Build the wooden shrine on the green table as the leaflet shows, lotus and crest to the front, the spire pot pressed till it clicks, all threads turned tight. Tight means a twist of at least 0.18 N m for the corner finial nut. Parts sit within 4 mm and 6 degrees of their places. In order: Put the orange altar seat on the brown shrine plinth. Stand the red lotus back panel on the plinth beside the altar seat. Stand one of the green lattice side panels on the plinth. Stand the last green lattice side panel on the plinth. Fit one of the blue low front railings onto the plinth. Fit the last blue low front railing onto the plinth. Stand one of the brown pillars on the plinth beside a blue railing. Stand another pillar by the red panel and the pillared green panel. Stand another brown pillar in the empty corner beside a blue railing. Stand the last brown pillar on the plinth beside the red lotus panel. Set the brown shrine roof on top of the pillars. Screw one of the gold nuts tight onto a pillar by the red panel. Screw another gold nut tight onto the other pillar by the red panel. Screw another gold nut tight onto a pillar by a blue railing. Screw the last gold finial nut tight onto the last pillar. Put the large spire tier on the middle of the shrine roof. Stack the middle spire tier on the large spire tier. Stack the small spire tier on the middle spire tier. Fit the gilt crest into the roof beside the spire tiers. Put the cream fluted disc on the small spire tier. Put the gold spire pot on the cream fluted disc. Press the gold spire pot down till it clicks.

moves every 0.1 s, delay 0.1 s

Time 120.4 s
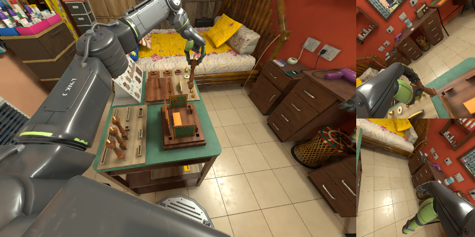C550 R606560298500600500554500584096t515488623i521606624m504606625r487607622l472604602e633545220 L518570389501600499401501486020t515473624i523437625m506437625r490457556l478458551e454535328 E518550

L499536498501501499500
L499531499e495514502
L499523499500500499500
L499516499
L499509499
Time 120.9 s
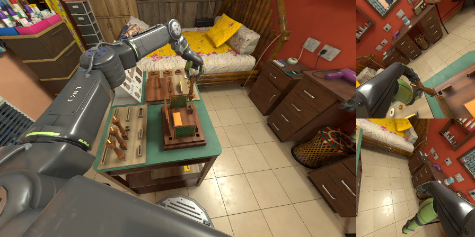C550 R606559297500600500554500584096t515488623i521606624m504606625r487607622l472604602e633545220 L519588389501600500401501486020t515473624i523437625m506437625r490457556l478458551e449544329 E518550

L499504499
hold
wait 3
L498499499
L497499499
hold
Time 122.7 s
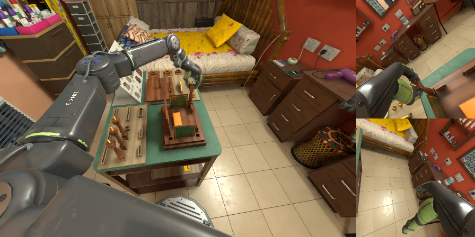C550 R606559298500600500554500584096t515488623i521606624m504606625r487607622l472604602e633545220 L518598386502600500401502487020t515473624i523437625m506437625r490457556l478458551e444549329 E518550

L499505499
hold
hold
L499501499
L499504499
L499505499
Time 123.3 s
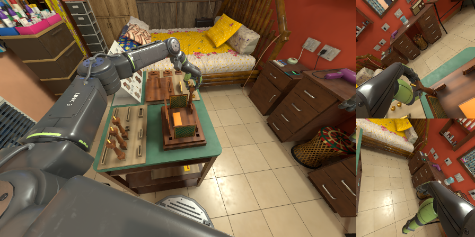C550 R606559297500600500554500584096t515488623i521606624m504606625r487607622l472604602e633545220 L518600386502600500401502487020t515473624i523437625m506437625r490457556l478458551e444551329 E518550

L498504499
L498502499
hold
L499500499
hold
Lt501480494i499510497m500509496
Lt500493499i500503499m500503499
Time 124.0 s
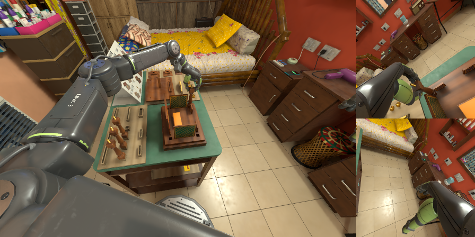C550 R606559298500600500554500584096t515488623i521606624m504606625r487607622l472604602e633545220 L518602386502600500401502487020t515473624i523438625m506437625r490457556l478458551e444552329 E518550

L499499499t500501500i500499500m500499500
Lt500503500i500497500m500497500
L499497499t500504500i499495500m500495500
L498489499t501515500i500482500m500482500r500500503l500501501
L498479499t501517500i500480500m500480500r500501504l501502505e501487500
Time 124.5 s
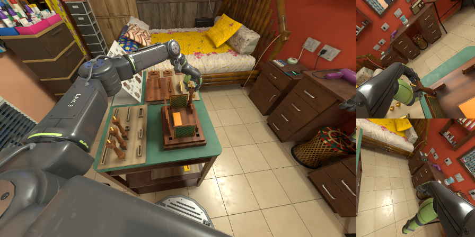C550 R606559298500600500554500584096t515488623i521606624m504606625r487607622l472604602e633545220 L518602386502600500401502487027t514476624i523434625m506434625r490457556l478458551e444552329 E518550

L497469499t501512500i501485500m500485500r500502507l500501504
L495464498r500501504l500501503
L484467492m500499500r500499503l500500502
L472474485500499500500r500500502
L460487479r500500502l501500502
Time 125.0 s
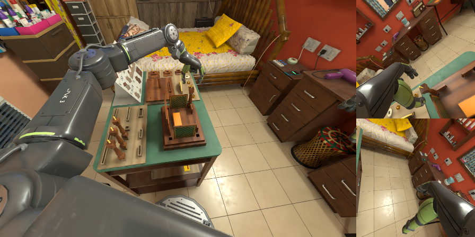C550 R606560297500600500554500584096t515488623i521606624m504606625r487607622l472604602e633545220 L517589385503600500401503487061t515491624i524415626m506415625r490459562l478460556e440544329 E518550

L454496475e449495486
L453502473r500500502l500500502
L454502473499500500500
L454502473r500501501
L454501473499499500500r500501501
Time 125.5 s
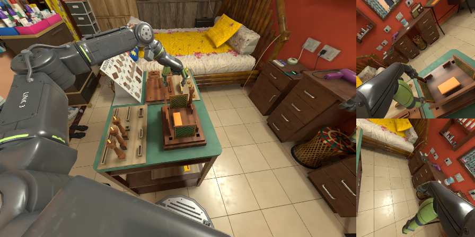C550 R606559298500600500554500584096t515488623i521606624m504606625r487607622l472604602e634545220 L493585372502600501401502486062t515491624i524415626m506415625r490459565l478460559e414542320 E518550

L454501473l501501501
L453502473
L453502473499500500500
L453501473
L454501473
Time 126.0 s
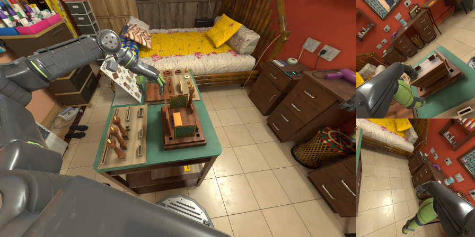C550 R607559298500600500554500584096t515488623i521606624m504606625r487607622l472604602e634545220 L469586357502600500401503485062t515491624i524415626m506415625r490460566l479461560e392546304 E518550

L455502473
L454502473499499500500
L455502474
L458502476
L463503478499500501500
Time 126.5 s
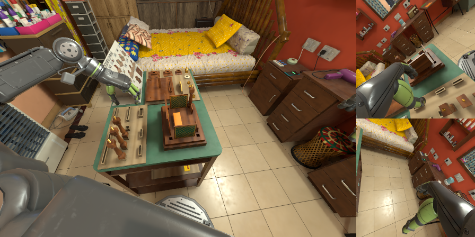C550 R607559298500600500554500584096t515488623i521606624m504606625r487607622l472604602e634545221 L447587345503600500401503484062t515491624i524415626m506415625r490460566l479461560e378551282 E518550

L472510483
L481516488499500500500
Re500499500 L490518493e497506489
L497516497
L500510499
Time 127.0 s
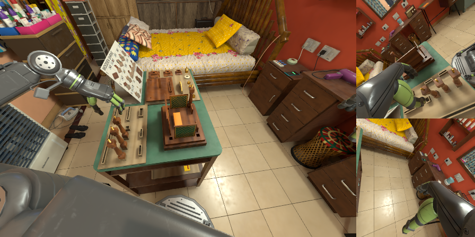C550 R607559298500600500554500584096t515488623i521606624m504606625r487607622l472604602e634544221 L431593335502600500401502483062t515491624i524415626m506415625r490460566l479461560e373553269 E518550

L500504499
hold
hold
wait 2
L502500500
hold
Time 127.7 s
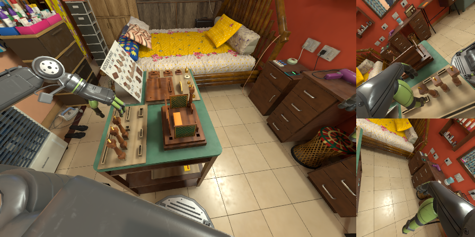C550 R607559298500600500554500584096t515488623i521606624m504606625r487607622l472604602e634544221 L431596335502600499401502483062t515491624i524415626m506415625r490460566l479461560e373554269 E518550

L501499500
hold
hold
L499507502500501500500t500494500i500505500m500506500
L499515503501502500500t500488500i500511500m500512500
L500519502t500488500i500511500m500512500
